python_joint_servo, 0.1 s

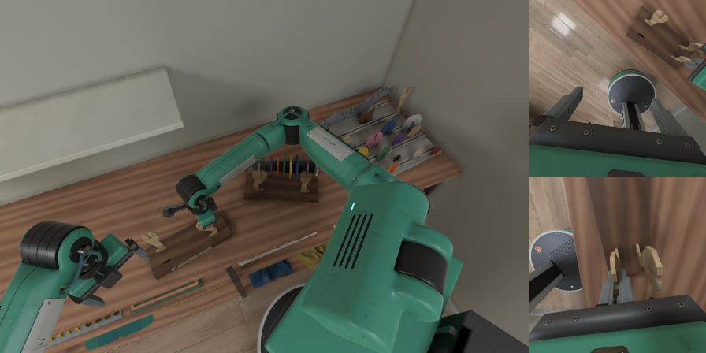R joints 83 19 -89 100 -97 89 10, 538 -1 139, 0 1 -100, 94 -34 0, 5. L joints 117 55 -92 115 -67 101 -118, 476 254 380, -1 0 -100, 0 -100 0, 110. Torso joints 638. Base. Camera 122 159 994, 37 -41 -83, -78 -62 -4
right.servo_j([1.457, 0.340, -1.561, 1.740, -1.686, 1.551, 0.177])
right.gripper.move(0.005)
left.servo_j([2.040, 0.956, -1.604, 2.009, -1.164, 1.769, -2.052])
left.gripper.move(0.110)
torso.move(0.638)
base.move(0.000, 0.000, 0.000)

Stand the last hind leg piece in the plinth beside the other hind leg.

right.servo_j([1.458, 0.343, -1.563, 1.752, -1.694, 1.549, 0.186])
right.gripper.move(0.020)
left.servo_j([2.042, 0.957, -1.603, 2.010, -1.162, 1.770, -2.051])
base.move(0.000, 0.000, 0.001)
